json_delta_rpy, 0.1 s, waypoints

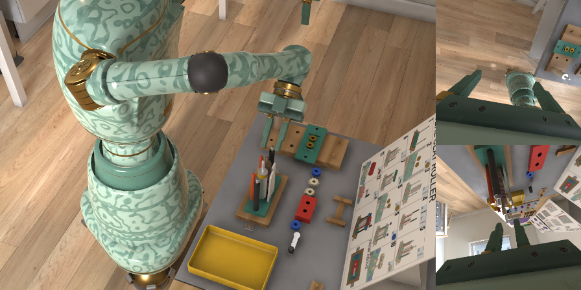R 525 -163 189, 0 -80 -60, 100 0 1, 24. L 489 295 270, 0 0 -100, 0 -100 0, 110. Base. Camera 769 -1088 1280, -25 61 -75, 93 37 -2

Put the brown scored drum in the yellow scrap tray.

{"right": {"position": {"x": -4.3, "y": -10.3, "z": -21.7}, "rotation": {"roll": 0.7, "pitch": 0.1, "yaw": -0.3}}, "left": {"position": {"x": 0.3, "y": 0.4, "z": -0.4}, "rotation": {"roll": 0.3, "pitch": 0.1, "yaw": 0.0}}, "base": {"forward": 0.2, "left": 0.0, "turn_left": 0.0}}
